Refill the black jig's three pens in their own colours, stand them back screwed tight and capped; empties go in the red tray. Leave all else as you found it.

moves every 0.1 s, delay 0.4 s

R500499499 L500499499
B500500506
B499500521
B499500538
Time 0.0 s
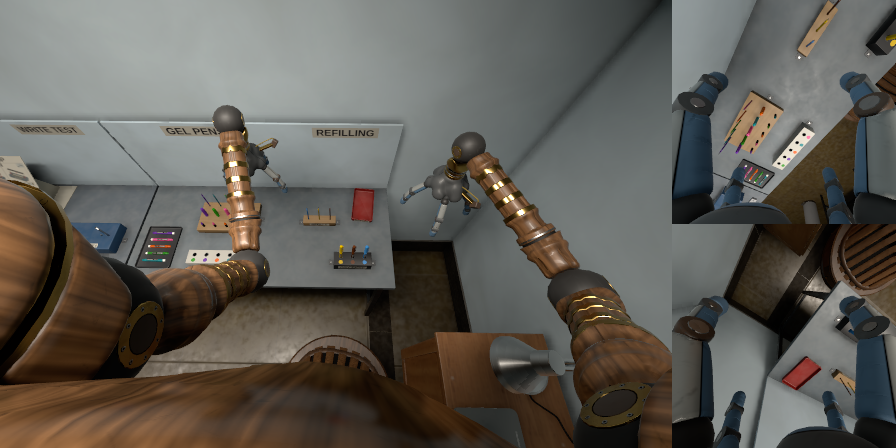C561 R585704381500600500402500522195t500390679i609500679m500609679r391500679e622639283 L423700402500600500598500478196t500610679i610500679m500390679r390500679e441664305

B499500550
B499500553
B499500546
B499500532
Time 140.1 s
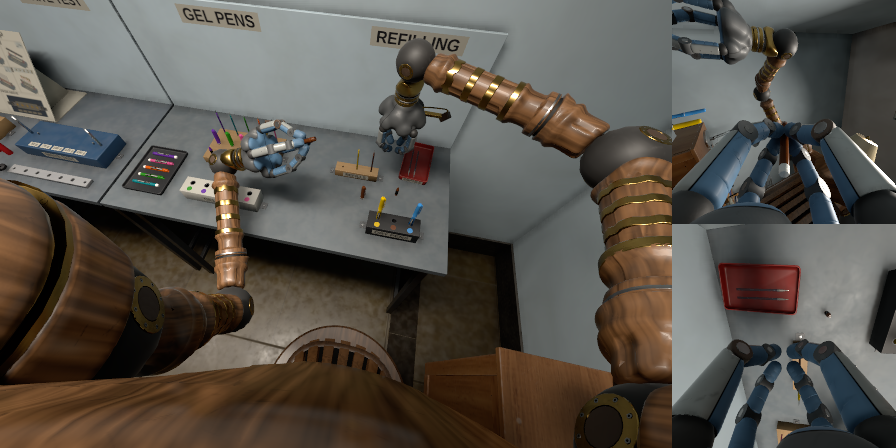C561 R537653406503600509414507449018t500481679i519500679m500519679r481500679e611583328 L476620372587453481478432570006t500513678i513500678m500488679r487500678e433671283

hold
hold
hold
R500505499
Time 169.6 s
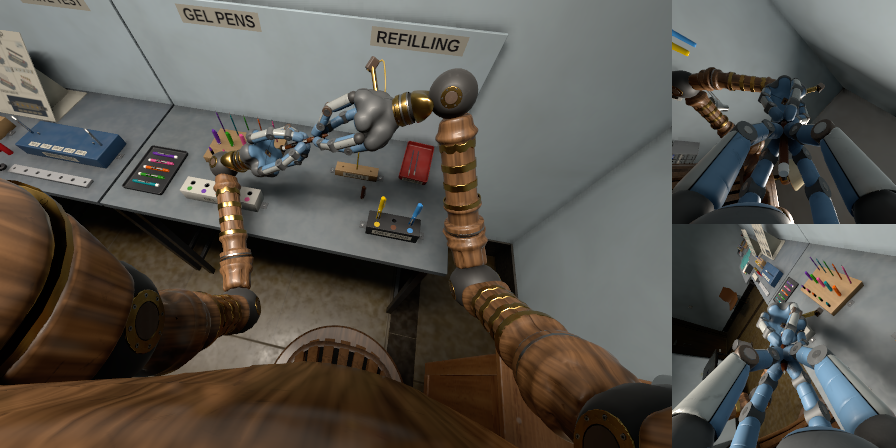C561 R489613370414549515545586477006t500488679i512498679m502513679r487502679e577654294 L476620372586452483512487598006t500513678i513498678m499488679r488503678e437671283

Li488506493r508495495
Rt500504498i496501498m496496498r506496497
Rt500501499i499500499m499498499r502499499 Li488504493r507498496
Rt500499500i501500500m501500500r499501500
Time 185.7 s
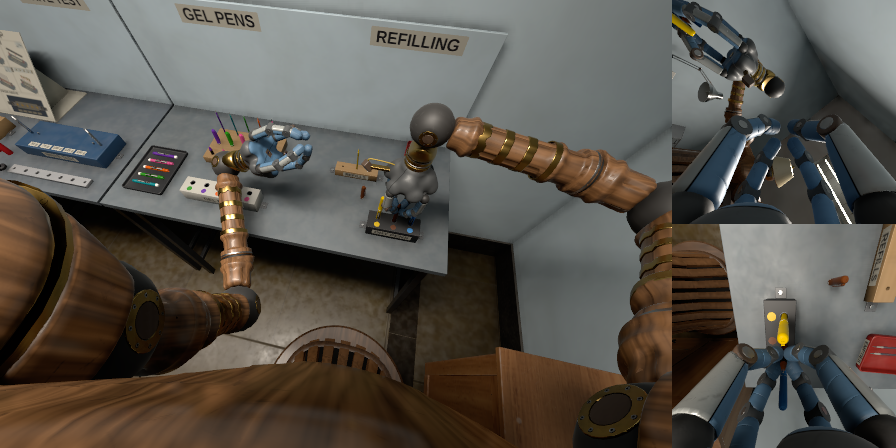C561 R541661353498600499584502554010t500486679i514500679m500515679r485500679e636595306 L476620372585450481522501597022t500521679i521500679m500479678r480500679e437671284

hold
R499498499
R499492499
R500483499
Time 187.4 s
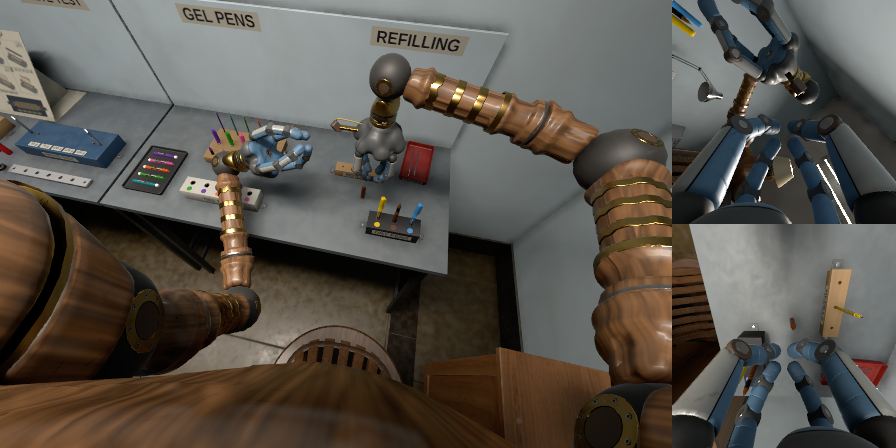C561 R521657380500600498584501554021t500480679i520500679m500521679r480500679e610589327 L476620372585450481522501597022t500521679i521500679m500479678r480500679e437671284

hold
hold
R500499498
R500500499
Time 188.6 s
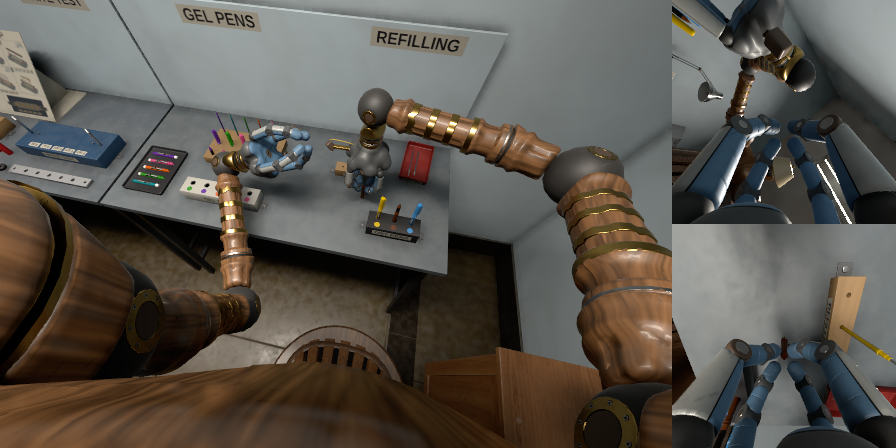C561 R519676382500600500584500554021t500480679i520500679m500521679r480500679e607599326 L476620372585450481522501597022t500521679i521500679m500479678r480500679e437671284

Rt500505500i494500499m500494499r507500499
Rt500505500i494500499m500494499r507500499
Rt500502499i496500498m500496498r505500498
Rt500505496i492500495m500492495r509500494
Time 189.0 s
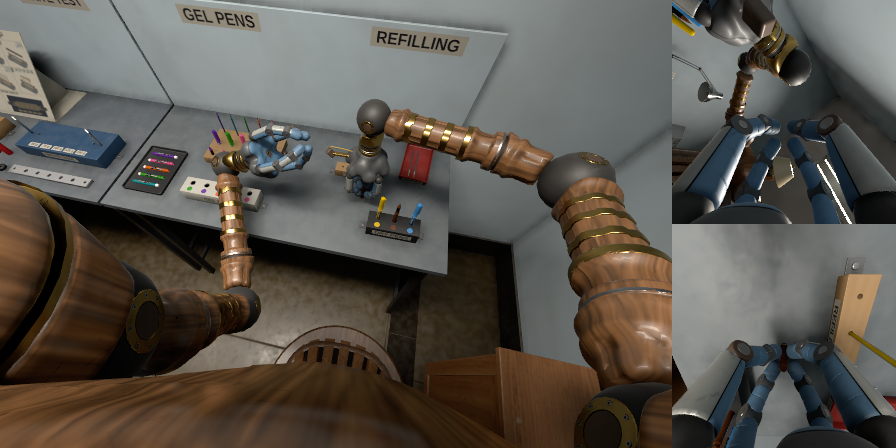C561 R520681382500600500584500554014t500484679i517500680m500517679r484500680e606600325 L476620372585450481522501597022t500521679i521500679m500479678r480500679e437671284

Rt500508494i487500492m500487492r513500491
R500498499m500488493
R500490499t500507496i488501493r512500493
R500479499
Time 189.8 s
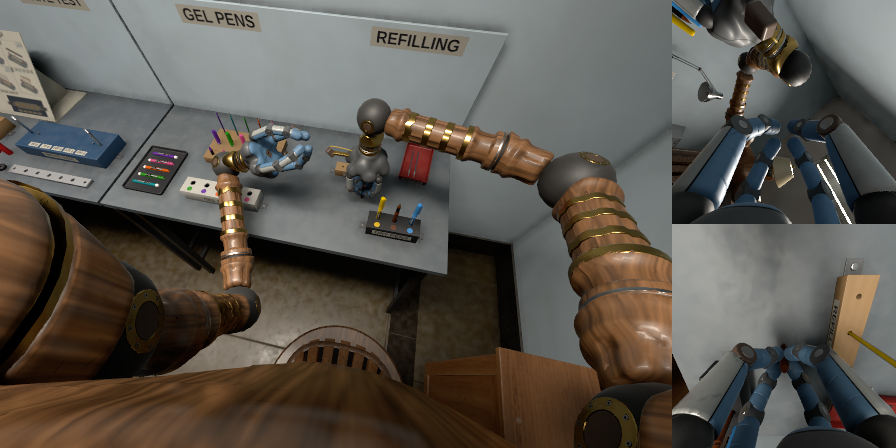C561 R519678382500600500584500554008t500486678i514500679m500514679r487500679e607598326 L476620372585450481522501597022t500521679i521500679m500479678r480500679e437671284

R511443485e514473499
R520451472e524480491
R530468460e534490481
R537485452e540499473
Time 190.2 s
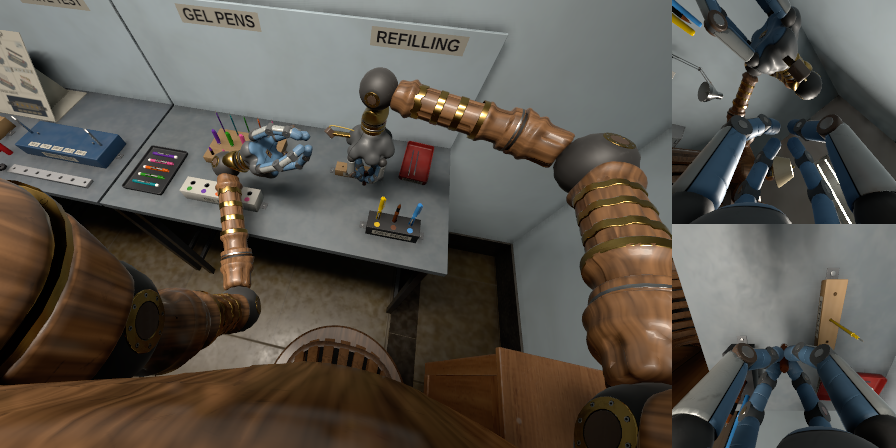C561 R520655382500600500584500554008t500486678i514500679m500514679r487500679e610585328 L476620372585450481522501597022t500521679i521500679m500479678r480500679e437671284

R538498451e541506468
R534505455e534511469
R521512470e522511478
R509516486
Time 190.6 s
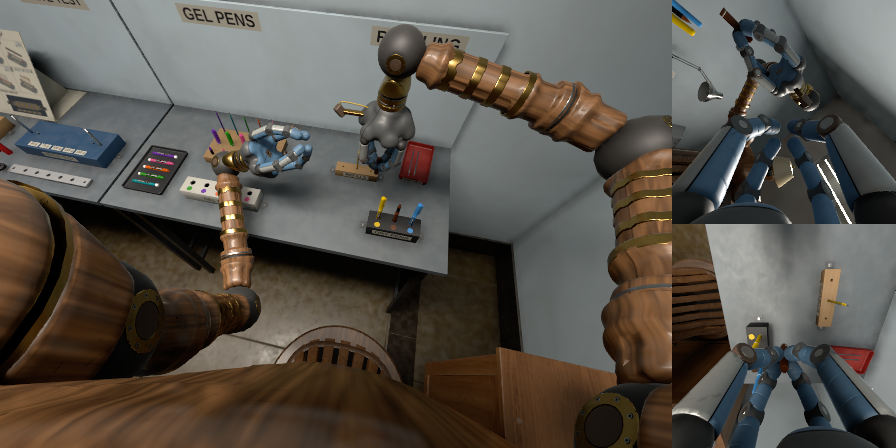C561 R530637369500600501584500554008t500486678i514500679m500514679r487500679e625580320 L476620372585450481522501597022t500521679i521500679m500479678r480500679e437671284

R502511496
R500504498
hold
hold
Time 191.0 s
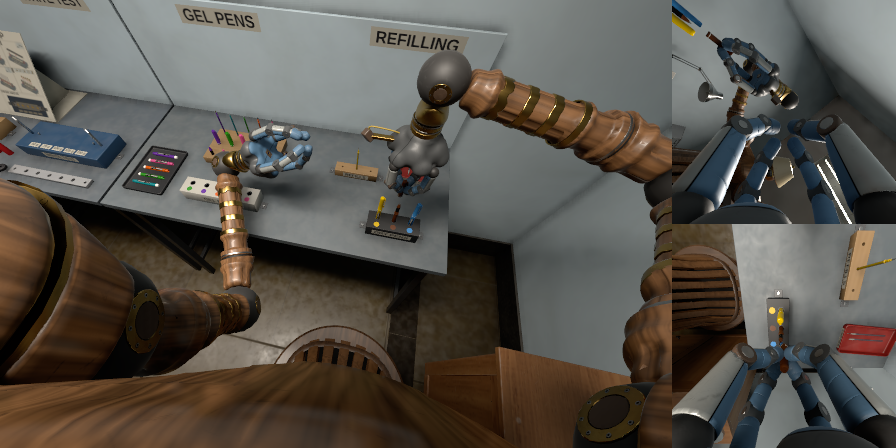C561 R541641353499600501584500554008t500486678i514500679m500514679r487500679e635584310 L476620372585451481522501597022t500521679i521500679m500479678r480500679e436671284

hold
hold
R500505499t500513493i480501488m500480488r520500488
R499512499501500499500t500520487i469501479m500470479r531500478
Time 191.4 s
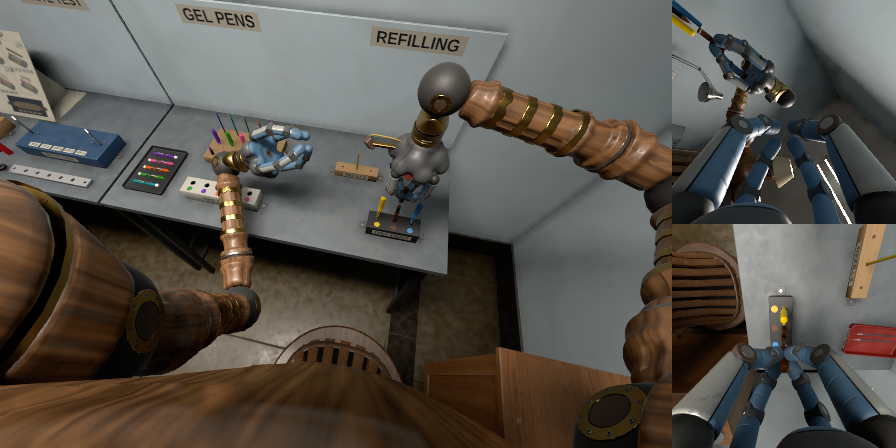C561 R541642353500600500584500554008t500486678i514500679m500514679r487500679e635585310 L476620372585450481522501597022t500521679i521500679m500479678r480500679e437671284

R499517499t500523484i466501474m500466474r535500474
R499520499500500499500i467501475r535499474
R500523499t500522485
R500524499e498510498
R500521499
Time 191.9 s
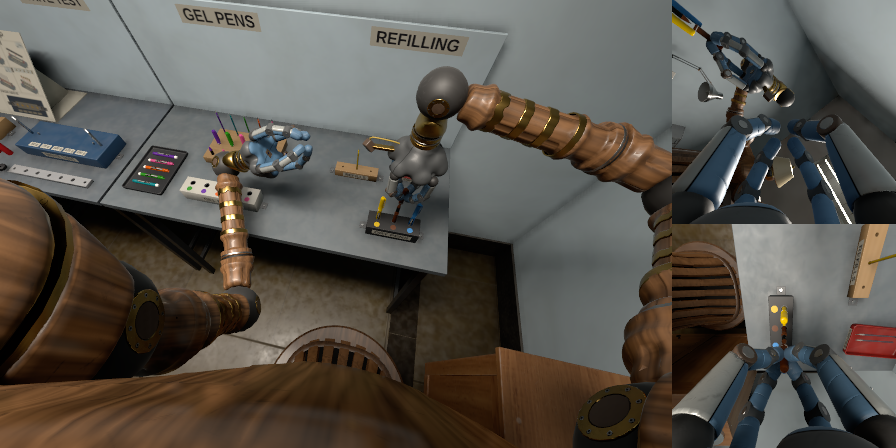C561 R541646353501600501584499554006t500487678i513500678m500514678r487501679e635587310 L476620372585450481522501597022t500521679i521500679m500479678r480500679e437671284

R500517498
R500514498
R500515498
R500515499
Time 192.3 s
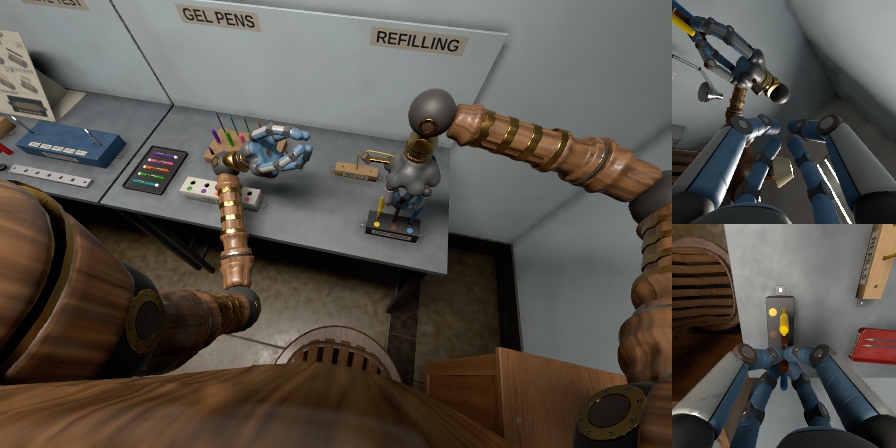C561 R541656353502600500584499554006t500488678i513499678m500513678r487501679e634592309 L476620372585450481522501597022t500521679i521500679m500479678r480500679e437671284

hold
R500511499
R500507498
R500504498
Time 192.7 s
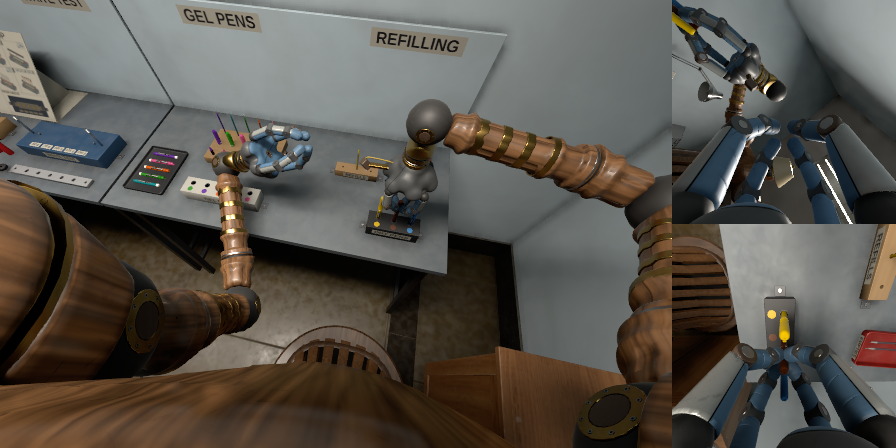C561 R542659354501600501584498554006t500488678i512499677m500513677r487501678e634593309 L476620373585450481522501598022t500521679i521500679m500479678r480500679e437671285

R500502498t500517489i474501483m500474483r527500482
R500501498t500506497i491500495m500491495r510500495
Rt500499500i500501500m500501500r500501500
R500502498i501500500r499500500
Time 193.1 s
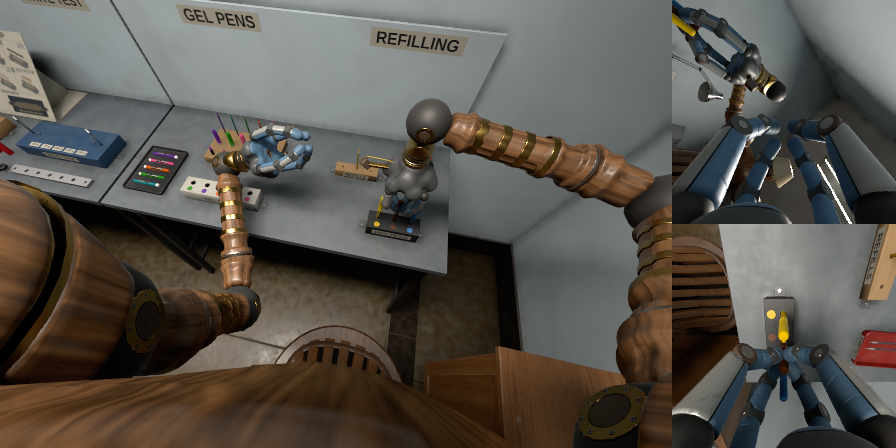C561 R541658353501600500584499554006t500488678i512499677m500513677r487501678e634593309 L476620373585450481522501597022t500521679i521500679m500479678r480500679e437671285

Rt500499499i501500499m500501499r499500499
Rt500498499i502500499m500501499r499500499
Rt500496499i503500499m500503499r497500499
Ri503500500m500503500
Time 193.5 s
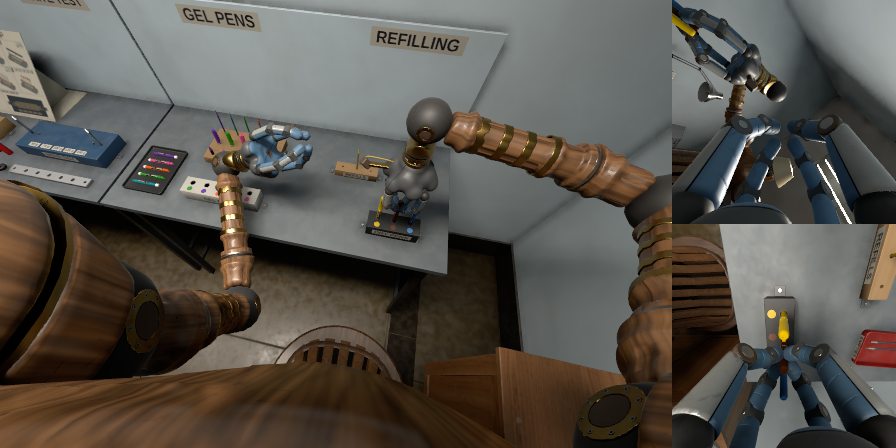C561 R541658353501600500584499554010t500486678i514499678m500515678r485501679e634593308 L476620372585450481522501597022t500521679i521500679m500479678r480500679e437671284

R500498499t500499500r497500500
R500492499t500499501i502501501m500501501e501493502
R499484499i502501501m500501501
R499471499t500498501i502501501m500501501
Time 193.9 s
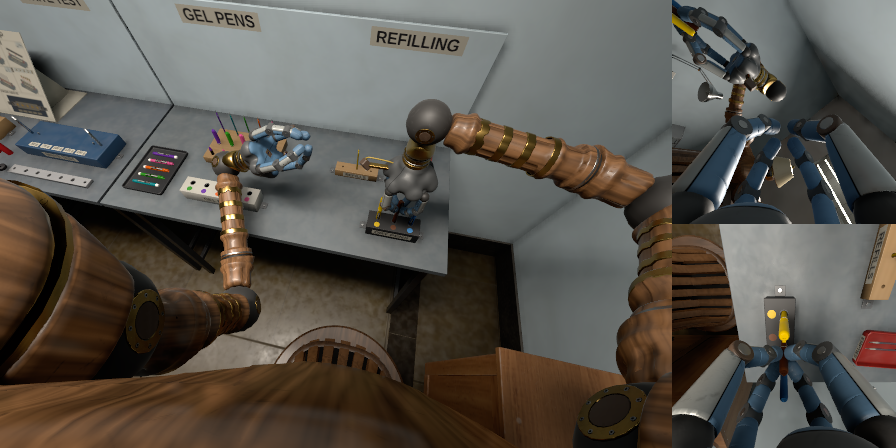C561 R541659353501600500584499554015t500483677i516499677m500517677r483501678e634593308 L476620372585450481522501597022t500521679i521500679m500479678r480500679e437671284

R495462500m500501501r499499501
R480472504e485485519
R466489507500500501500e473494525
R471503505e477503518
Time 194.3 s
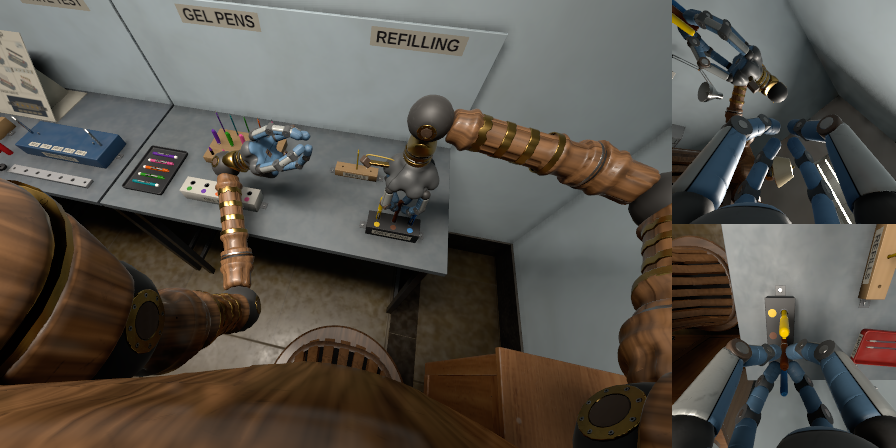C561 R541654353501600500584499554018t500481678i519500678m500519678r481501678e634589309 L476620372585450481522501597022t500521679i521500679m500479678r480500679e437671284

R485509502e489506507
R496506500500501501500
R500502498
hold
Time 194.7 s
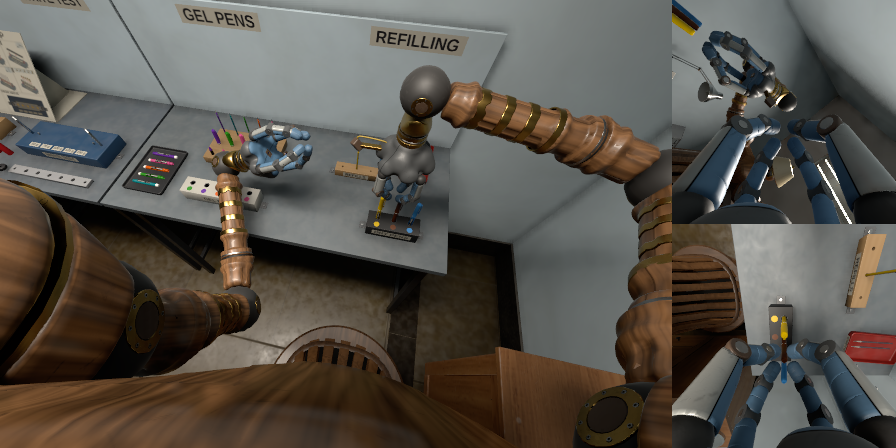C561 R531644355500600500584500554021t500480678i519500678m500520679r480500679e626586317 L476620372585450481522501597022t500521679i521500679m500479678r480500679e437671284

hold
R499504499
R500509499
R500515500
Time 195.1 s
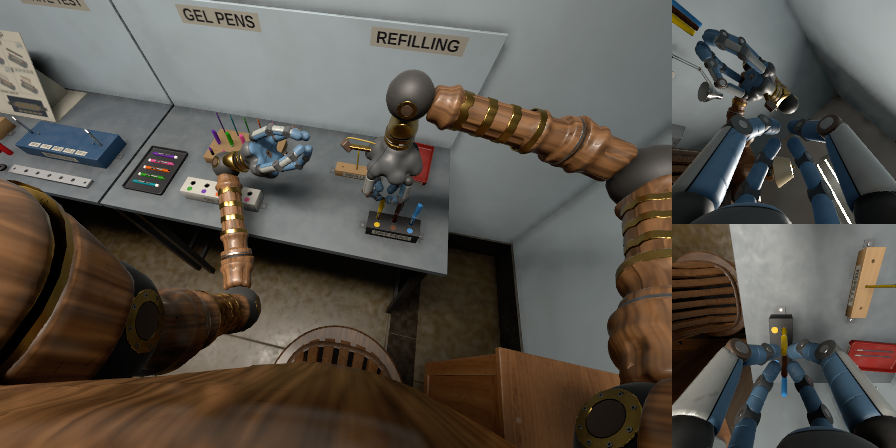C561 R529647355500600500585500553021t500480678i519500678m500520679r480500679e626587318 L476620372585450481522501597022t500521679i521500679m500479678r480500679e437671284

R501519500
R501518499
R500512499t500502500i498500500m500497500r504500499
R500505499t500504500i496500500m500495500r506500499e499499501
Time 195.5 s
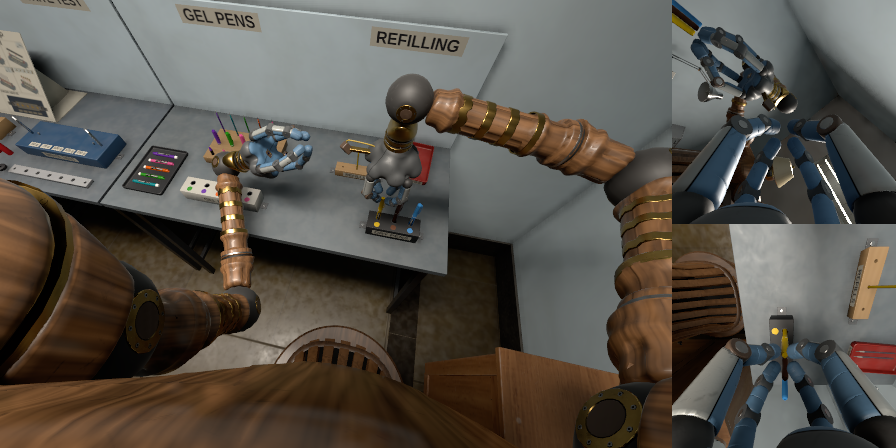C561 R529650355500600500585500553021t500480678i519500678m500520679r480500679e626590317 L476620372585450481522501597022t500521679i521500679m500479678r480500679e437671284

Rm500495500e500497501
Rt500504500i495500500m500494500r505500500
Rt500504500i495500500m500494499r504500500
Rt500502500i500501500m500499499r500501500
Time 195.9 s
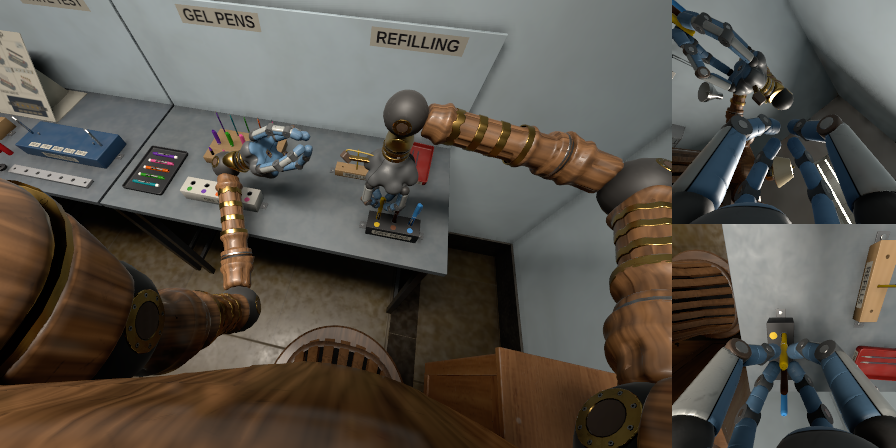C561 R529657356500600500585500553018t500481678i519500679m500519679r482500679e625593316 L476620372585450481522501597022t500521679i521500679m500479678r480500679e437671284

Rt500502498i496500497m500494496r505500497
Rt500505496i491500494m500490494r510500494
R500498499t500506496i488500493m500487493r512500493
R500491499i490500495m500489494
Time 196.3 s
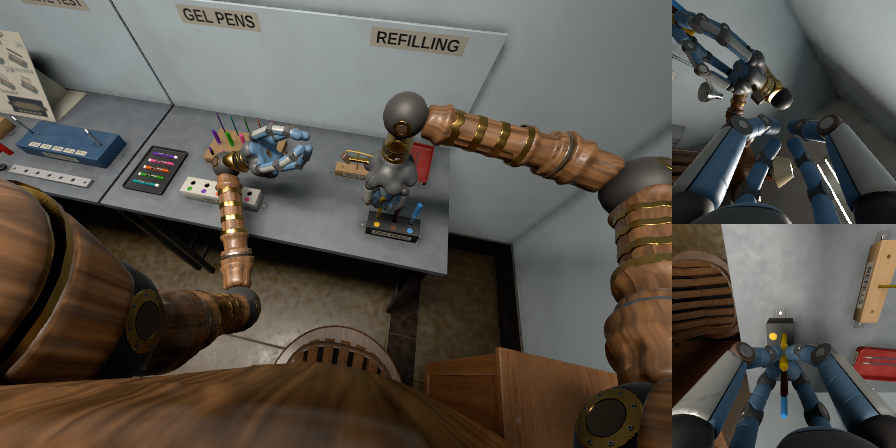C561 R529657356500600500585500553010t500485679i515500680m500515680r485500680e626592316 L476620372585450481522501597022t500521679i521500679m500479678r480500679e437671284

R500480499i490500495
R500464499
R498450500501501503500r510501494e503478504
R495446501502503511500e513485494
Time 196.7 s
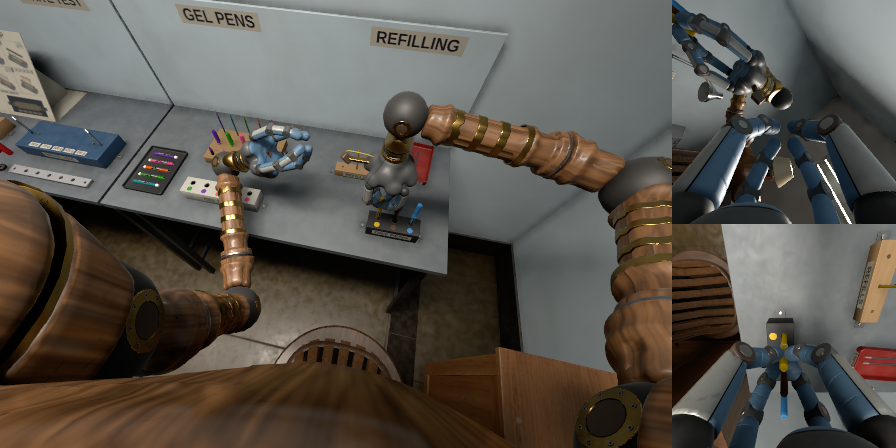C561 R529655356500600500585500553008t500485678i514500678m500513679r486499678e626592316 L476620372585450481522501597022t500521679i521500679m500479678r480500679e437671284

R493449503503506519500
R493457505503508524500
R492463506503508527500
R491466507503508528500
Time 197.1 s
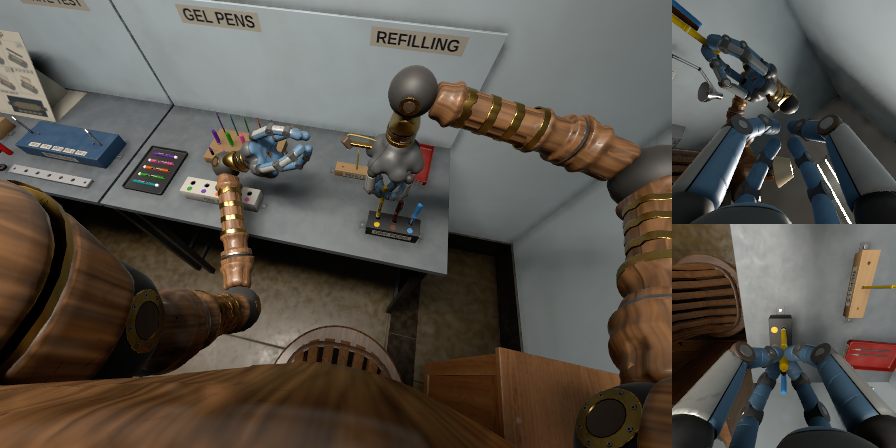C561 R529639356496600501585503552008t500485678i514500678m500513679r487499678e628584316 L476620372585450481522501597022t500521679i521500679m500479678r480500679e437671284

R490467506502508529500e511541469
R489468506501508529500
R489468507500507529500
R489469507500506528500
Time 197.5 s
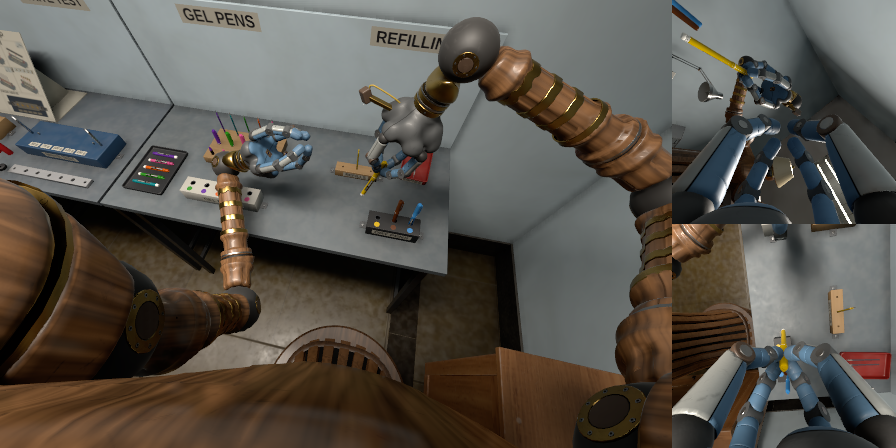C561 R524620359461592508584532543008t500485678i514499678m500513679r486499678e636596305 L476620372585450481522501598022t500521679i521500679m500479678r480500679e436671284

R489473506500505525500
R487484505500504518500
R486496504500502510500e489518496
R490501502e494508499
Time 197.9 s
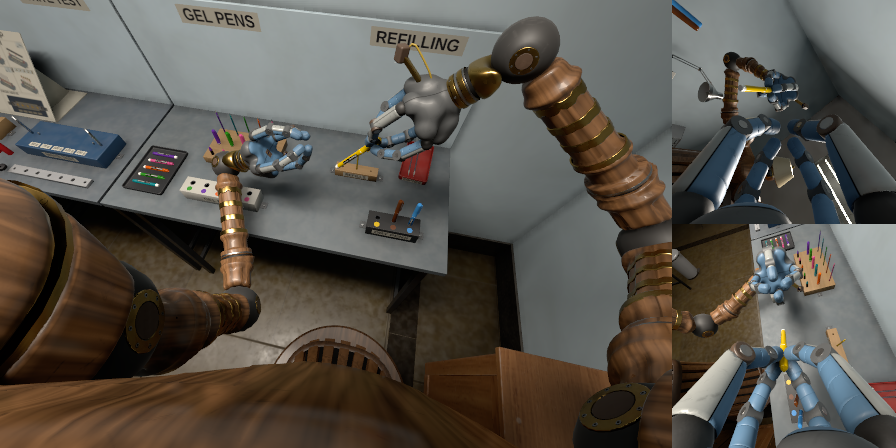C561 R518605362428568515568564535008t500485678i514499678m500513679r487499678e636614294 L476620372585450481522501597022t500521679i521500679m500479678r480500679e436671284

R496501500e498503500
R499500499500500501500
hold
hold
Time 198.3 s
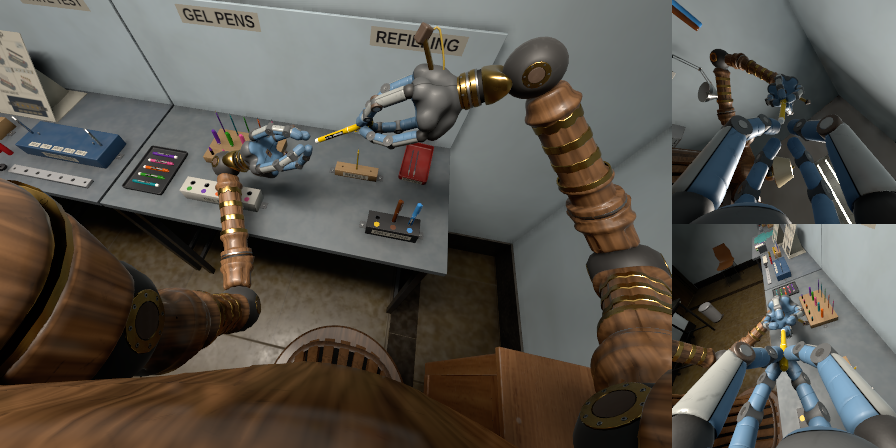C561 R512599365416551518554578532008t500485678i514499678m500513679r487499678e632622291 L476620372585450481522501597022t500521679i521500679m500479678r480500679e437671284

R495502500t500508496i486501492m500486493r513501493
R488506501t500516491i476501484m500476485r524501485
R479512502501501500500t500522486i467501476m500467476r533501477
R472516503501501501500t500522485m500467475r533501476
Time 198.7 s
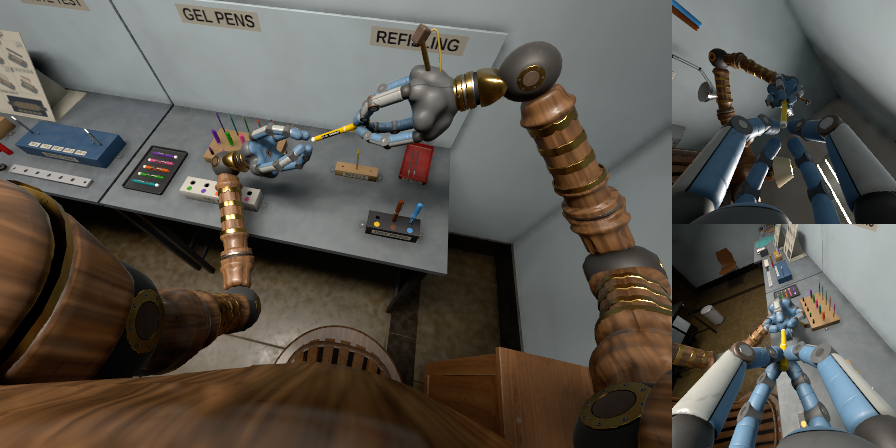C561 R512599365415550518553578532008t500485678i514499678m500513679r487499678e632623291 L476620372585450481522501597022t500521679i521500679m500479678r480500679e437671284

R469517504501501501500i468500476r532500476e484509508
R470516504
R478512502501501501500i468501476
R486508501
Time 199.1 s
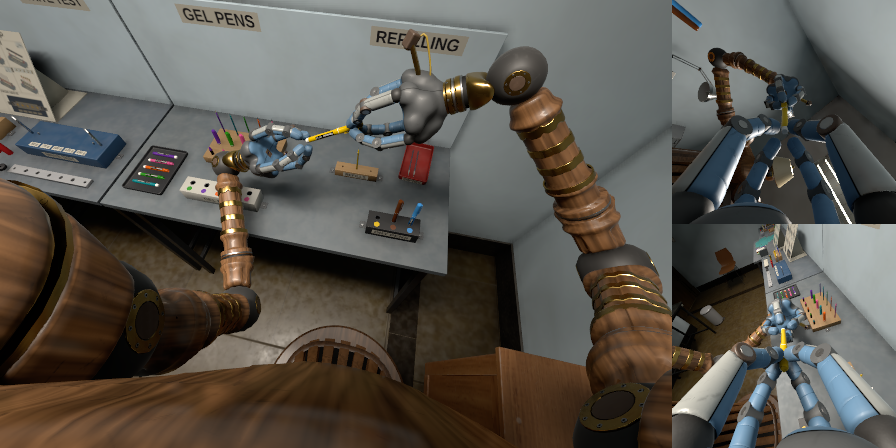C561 R504604366415549519553578532006t500487677i513500678m500513678r487500678e627626293 L476620372585450481522501597022t500521679i521500679m500479678r480500679e437671284

R494503500
hold
hold
Lt500497500i497500500m500502500r503500500
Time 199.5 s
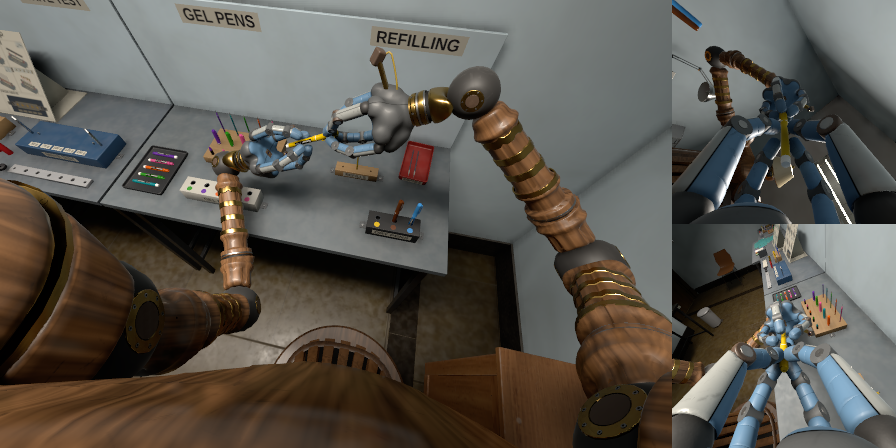C561 R493610368415548520552579533006t500487677i513500677m500513678r487500678e622629296 L476620372585450481522501597022t500521679i521500679m500479678r480500679e437671284

Lt500495500i495500500m500504500r505500500
Lt500495500i495500500m500504500r506500500
Lt500495500i495500500m500505500r506500500
Lt500495500i495500500m500505500r506500499
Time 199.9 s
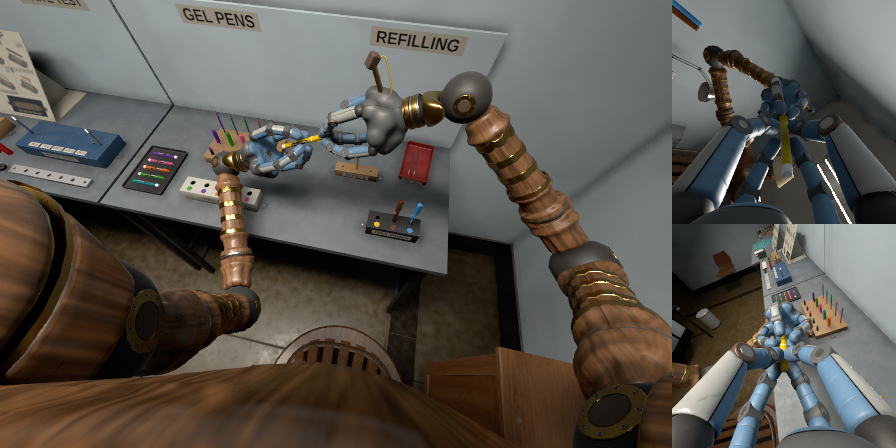C561 R493610368415548521552579533006t500487677i513500677m500513678r487500678e621629296 L476620372585450481522501597021t500520679i520500679m500480679r480500679e437671284

Lt500495500i495500500m500505500r501500499
Lt500500499i499500500m500505500
Lt500491494i486500491m500513492r516500491
Lt500483489i477500484m501523484r527500484
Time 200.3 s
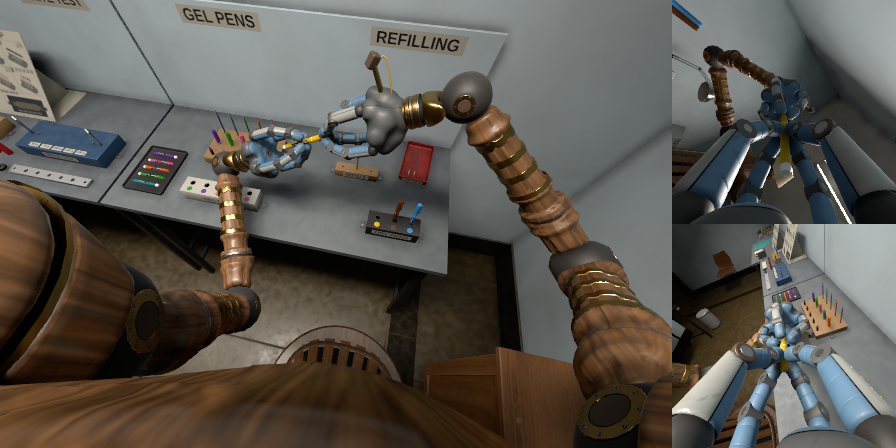C561 R493610368415548521552579533006t500487677i513500677m500513678r487500678e621629296 L476620372585450481522501598010t500514679i515500679m500485679r486500680e437671284

Lt500481489i475500483m501524483r528500483
Lm500523484
Lr526501483
R501499498 Lr526502483
R504496498
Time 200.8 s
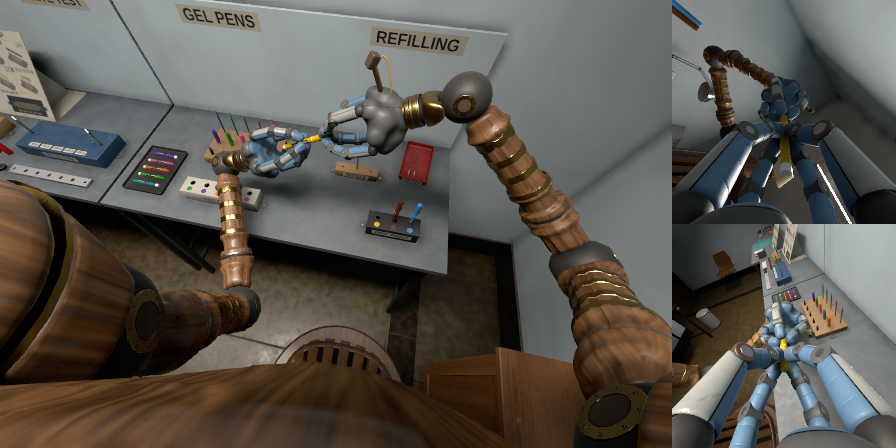C561 R493610368415548521552579533006t500487677i513500677m500513678r487500678e621629296 L476620372585450481522501598005t500512679i512500678m500488678r487499679e437671284

R509494497
R513492496 Lt500480487i473500481m500526481r529502480
R515490496 Lt500478485i470500478m500529478r533502476
R513491496 Lt500479486i471501480m500527480r531502478
R509494497 Lt500482489i476501484m500522485r526502483
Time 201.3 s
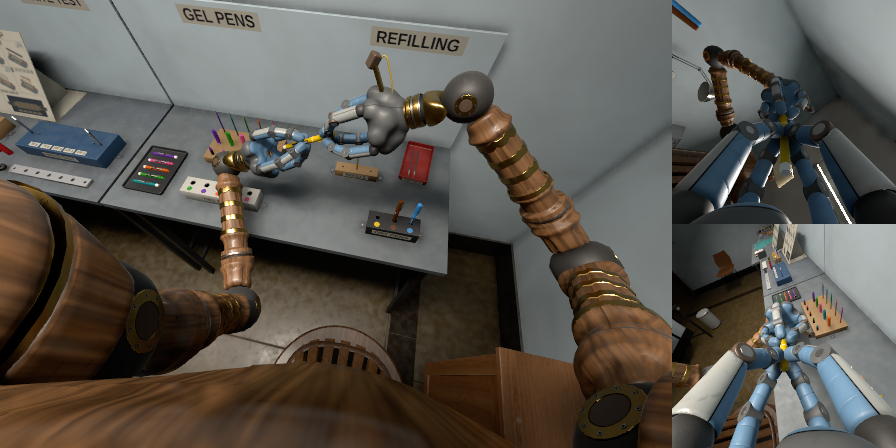C561 R494610368415548520552579533006t500487677i513500678m500513678r487500678e622629295 L477620372585450481522501597005t500513679i512500678m500488678r487499679e437671284

R505496498
Ri468502477m500466475r533499476e503496501
hold
hold
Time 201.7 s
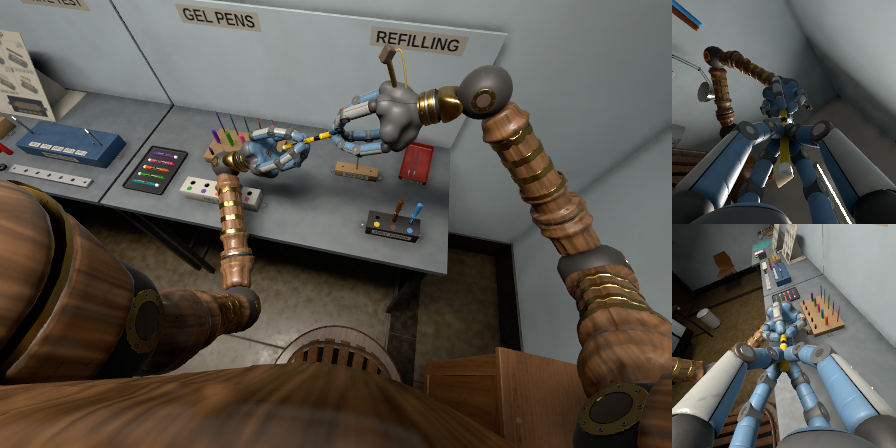C561 R500606367415548521552579533006t500487677i513500677m500513678r487500678e625628294 L476620372585450481522501598005t500512679i512500678m500488678r487500679e437671284

R507495497t500518488i471502480m500469478r530500479 Lt500484490i478501486m500520487r524502485
R516493496500500499500t500514491i477502485m500475483r524500484 Lt500487492i482501489m500516490r520502488
R525501497501499493500t500512493i481502488m500479487r521500487 Lt500489494i485501492m500513492r517503491
R528513500501497487500t500510494i483502490m500482489r518500489 Lt500491495i488501493m500511493r515503492
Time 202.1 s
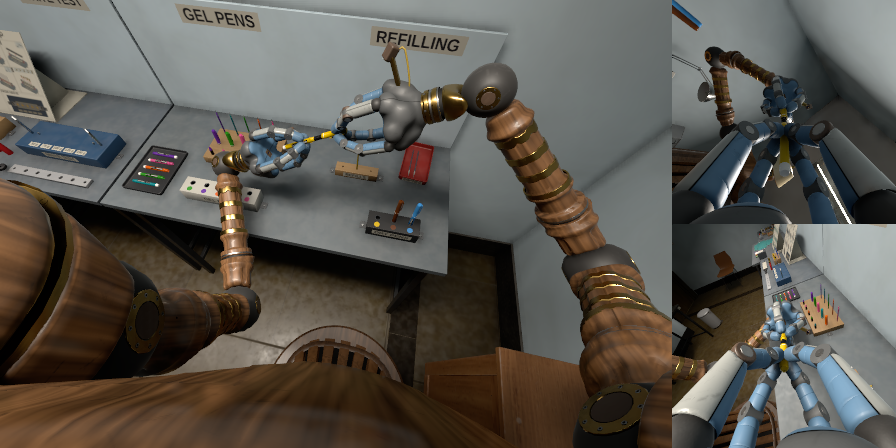C561 R500606367415548521552579533006t500487677i513500678m500513678r487500678e626627294 L476620372585450481522501598005t500512679i512500678m500488678r487500679e437671284

R521533507500496480500t500509495i486502491m500484490r516500490e513471513 Li489501493m500510494r513502492
R510550513500495475500t500508495i487502492m500485491r514500491e505467524 Lt500494497i493500496m500506497r509502495
R504556515500494473500t500507496i488502493m500486492r513500492e495468530
R504556515500494472500i489502494m500487493r512500493e489469533 Lm500506497
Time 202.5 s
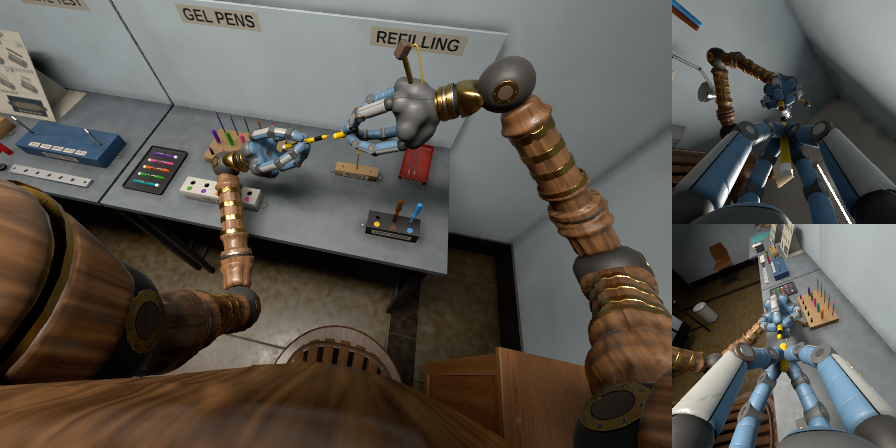C561 R510607366420556520559573534007t500486678i513500678m500513679r487499678e631623292 L476620372585450481522501597006t500513679i513500679m500487678r487500680e437671284

R505557514499493473500t500506496e483471535
R505557514498493473500t500506497i490501495m500488493r512500494e477474536
R505557514498493473500r511500494e469477537
R504556514497492474500e464482535
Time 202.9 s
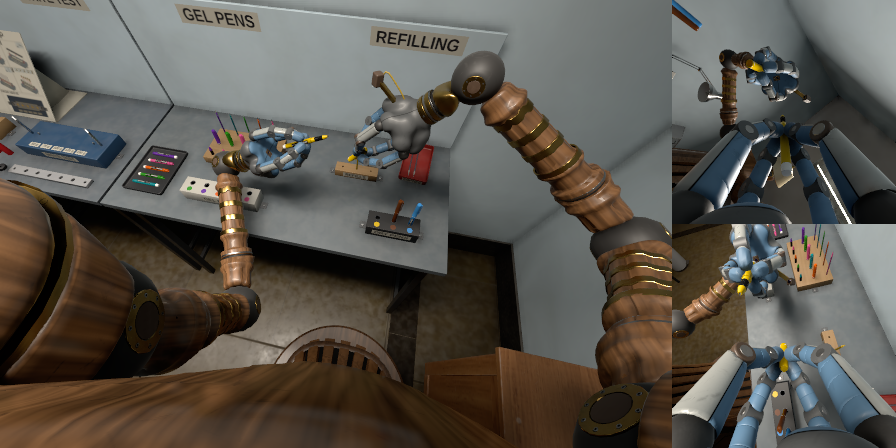C561 R515633373446583513579545540008t500486678i514500678m500513679r487499678e630610303 L476620372585450481522501597007t500513679i513500679m500487678r487500679e437671284

R503555512497493478500e463490529
R502551509498495483500m500489494r511501494e467498521
R502538505499497490500
R501523501500499496500i490501495
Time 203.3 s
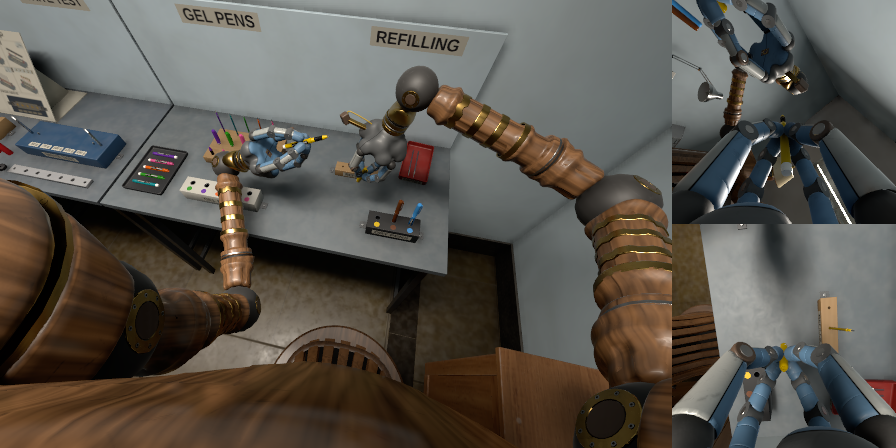C561 R519662380485599504586511551008t500486678i514500678m500513679r486499678e618600319 L476620372585450481522501597007t500513679i513500679m500487678r487500679e437671284

R500510498501500499500
R500503498
hold
hold
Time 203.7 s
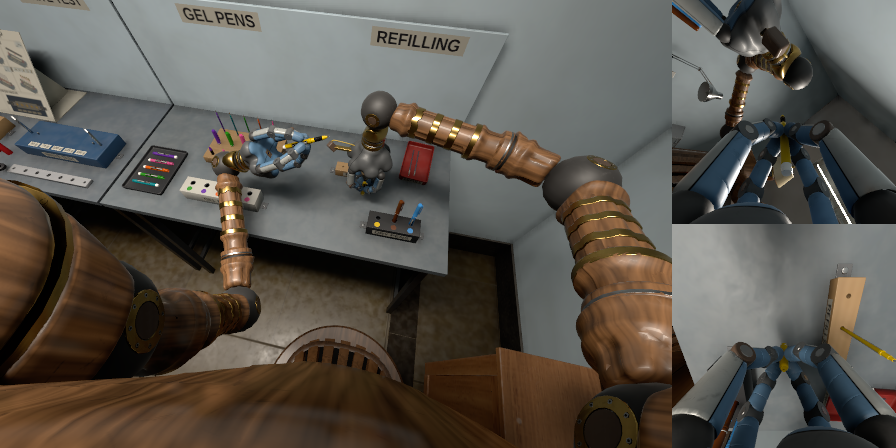C561 R520677382498600501584501554008t500486678i514500678m500513679r486499678e608601324 L476620372585450481522501597007t500513679i513500679m500487678r487500679e437671284

R500502499
R500505499500500499500 Lt500493496i493501496
R500506499
R500505499500500499500t500504498i493501496m500492496r508501496
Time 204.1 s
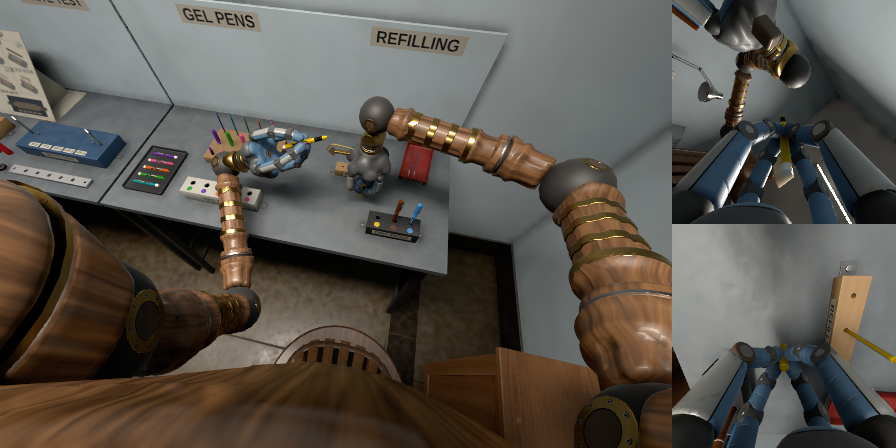C561 R520678382498600502584500554008t500486678i514500678m500513679r486499678e608602324 L476620372585450481522501597007t500513679i513500679m500487678r487500679e437671284

R501503499t500501500i497500499m500497499r503500499
Rt500499500i501500500m500501500r499500500
Rt500499500i501500500
Rt500498499i502500499m500502499r498500499
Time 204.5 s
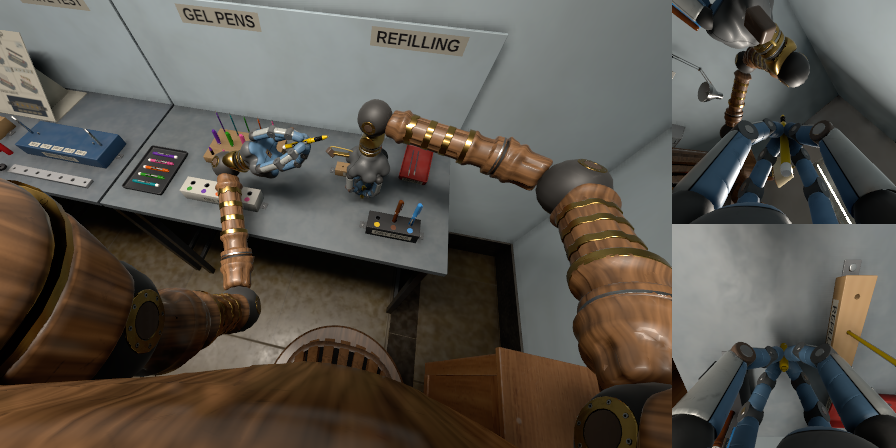C561 R520680382500600501584500554008t500486678i514500678m500514679r486499678e607603324 L476620372585450481522501597007t500513679i514500679m500487678r487500679e437671284

Rt500498500i502500500m500502500r498500500
Rt500497500i504500500m500503500r497500500
Rt500498500m500504500r497500500
Rr497500500
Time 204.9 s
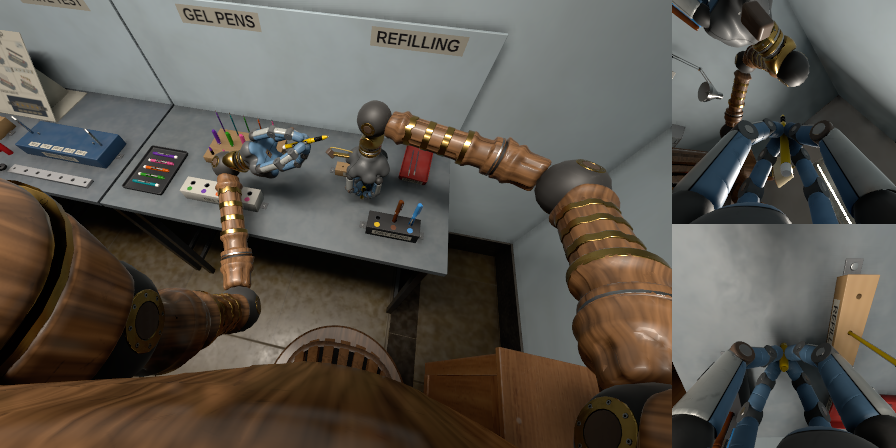C561 R520681382500600501584499554012t500484678i516500679m500515679r485499678e607603324 L476620372585450481522501597007t500513679i514500679m500487678r487500679e437671284

Rt500499500r498501500
R500498499
R500490499t500499501
R500480498e503489503
